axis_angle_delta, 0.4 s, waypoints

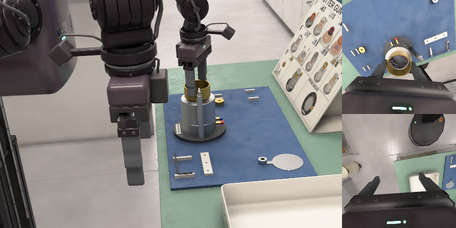R 336 -466 314, 0 0 -100, 0 100 0, 110. L 410 151 139, 1 0 -100, -37 -93 0, 66. Base. Camera 426 -1080 672, -6 89 -44, 100 4 -7

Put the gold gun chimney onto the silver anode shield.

right position: 0.0 0.0 0.0; rotation: -0.74 -0.67 0.00 0.1
left position: 0.0 0.1 -0.5; gripper: 5.6
base: 0.0 0.0 0.0
